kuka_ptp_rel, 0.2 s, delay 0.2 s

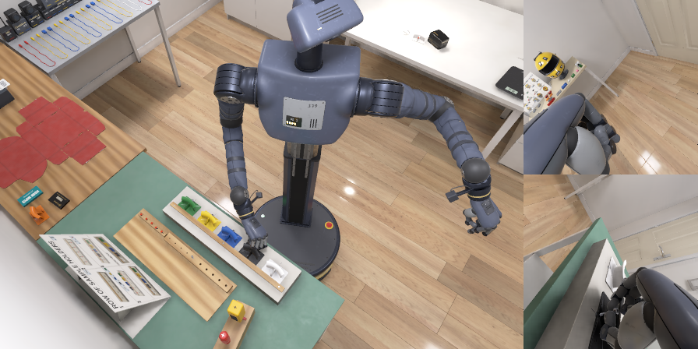R joints -26 12 -14 99 -139 23 101, 359 -128 67, 49 -9 -87, 48 86 18, 0, tips 18 37 106, 19 52 108, 6 43 70, -10 40 62, -22 39 57. L joints -44 42 53 125 40 -75 36, 301 565 343, 1 0 -100, -75 -67 0, 0, tips 21 -44 80, 18 -47 124, 6 -44 74, -10 -40 66, -22 -38 60. Torso joints 941. Base. Camera 897 37 1444, -53 -12 -84, -17 98 -3

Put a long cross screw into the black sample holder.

R: PTP_REL {A1 0.14, A2 0.06, A3 -0.20, A4 -0.44, A5 0.30, A6 -0.37, A7 -0.22}
L: PTP_REL {A1 -0.01, A2 -0.01, A3 0.00, A4 0.11, A5 -0.04, A6 -0.06, A7 0.06}
